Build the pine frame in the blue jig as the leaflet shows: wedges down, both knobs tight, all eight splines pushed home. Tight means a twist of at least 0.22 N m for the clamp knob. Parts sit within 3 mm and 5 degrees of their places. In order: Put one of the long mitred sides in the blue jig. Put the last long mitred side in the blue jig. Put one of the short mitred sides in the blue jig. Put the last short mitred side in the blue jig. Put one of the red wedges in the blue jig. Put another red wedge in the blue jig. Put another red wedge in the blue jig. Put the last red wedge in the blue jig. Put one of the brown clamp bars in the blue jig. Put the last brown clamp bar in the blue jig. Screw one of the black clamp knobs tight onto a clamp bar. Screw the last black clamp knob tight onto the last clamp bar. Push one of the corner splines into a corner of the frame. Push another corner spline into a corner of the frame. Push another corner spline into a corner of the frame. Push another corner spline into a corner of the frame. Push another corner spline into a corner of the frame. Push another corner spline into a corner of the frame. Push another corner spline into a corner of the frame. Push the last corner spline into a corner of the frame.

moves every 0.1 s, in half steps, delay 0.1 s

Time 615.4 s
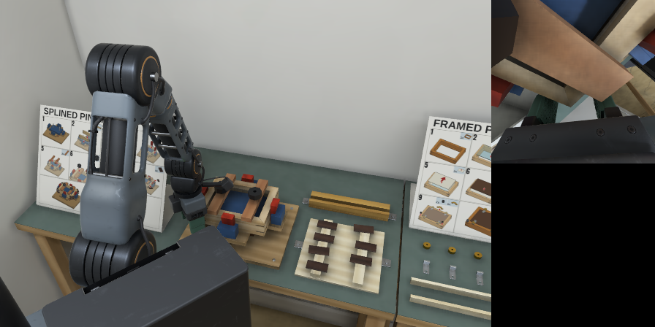C538 R460703454500600499545499411051e449578417

R507498503
hold
R501498502500500500510
R500498500500500500508
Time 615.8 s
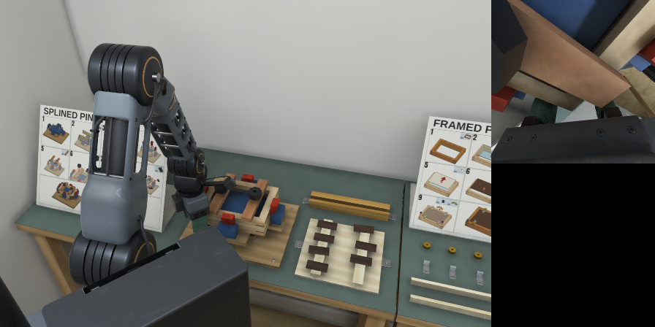C538 R461703455500600499545499411051e449578418

hold
R500500500
hold
hold
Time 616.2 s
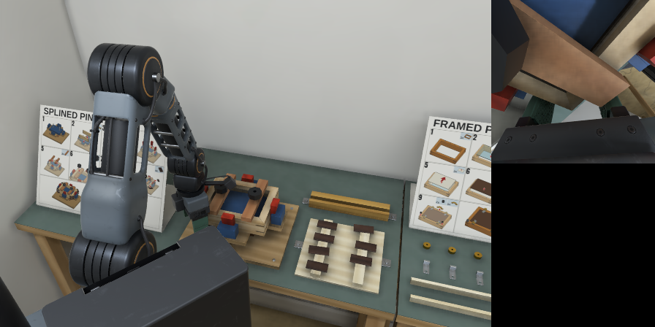C538 R461703455500600499545499411059e449578418

hold
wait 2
R495490496
R488480493500500500511
R488468493
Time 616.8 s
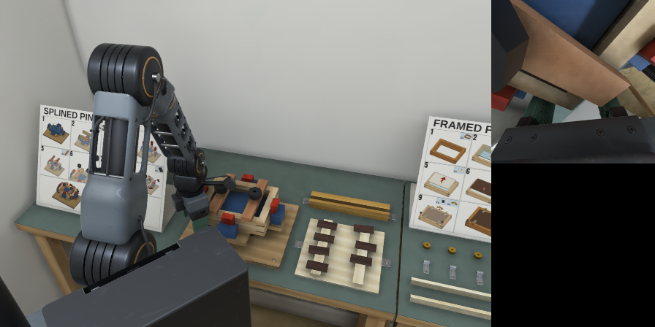C538 R460702455500600499545499411059e448577415

R495456496
R504432499500496500500
R513412498500494500500
R533402499500490500500
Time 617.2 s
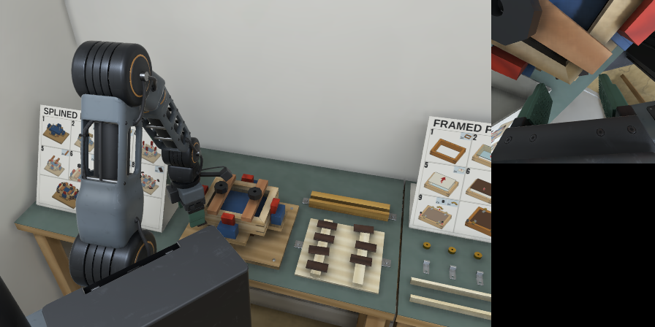C538 R459690454500600499547499412070e445571403

R556406501500486500500
R582428500500480500500
R604456500500476500500
R618486499498474501500
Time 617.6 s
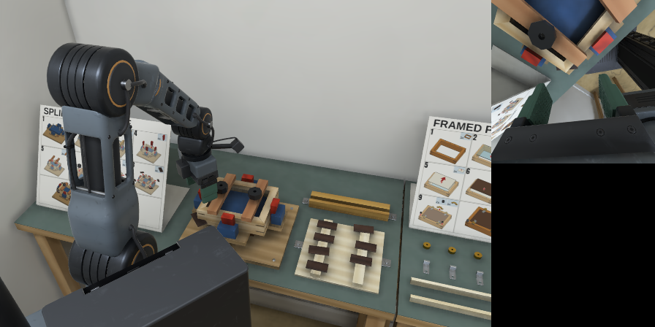C538 R473673454500600500557500418070e446569395

R623508499498474501500
R624522498499474498500
R624526498501476497500
R623530499502476499500
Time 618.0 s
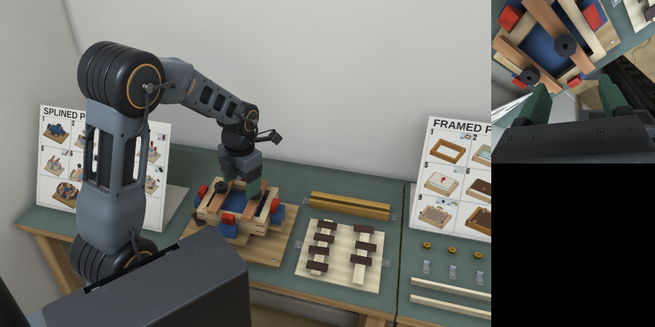C538 R498674453500600499571500430070e458573402

R623530499500474500500
R624530498499474498500
R624530498501474497500
R623532499502474499500
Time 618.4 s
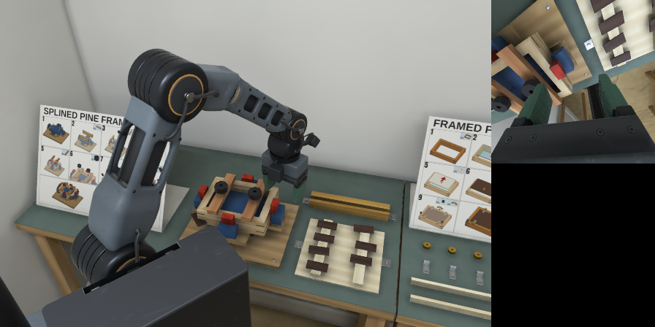C538 R524680452500600499583500444070e474582408

R623532499500476500500
R621538497499476498500
R616544496501476497500
R601552496502478499500
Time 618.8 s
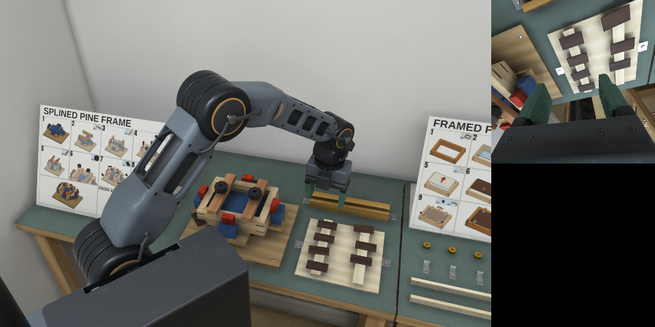C538 R549687452500600499592500460070e490597412

R584558499502480499500
R565562499502484499500
R550562500499488498500
R536566500499490498500
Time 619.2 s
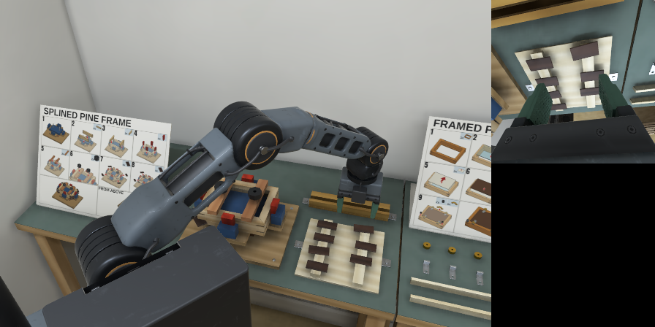C538 R566698451499600500596501472070e500613414

R524568500502492499500
R514556500502494499500
R506540498
R500520500
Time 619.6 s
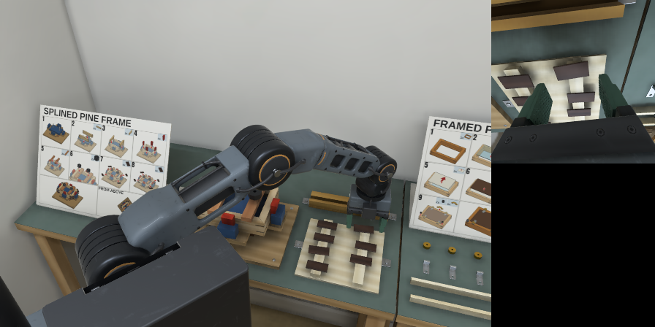C538 R570710451500600500597500478070e504623415

hold
hold
hold
R499510503500500500494
R499520506
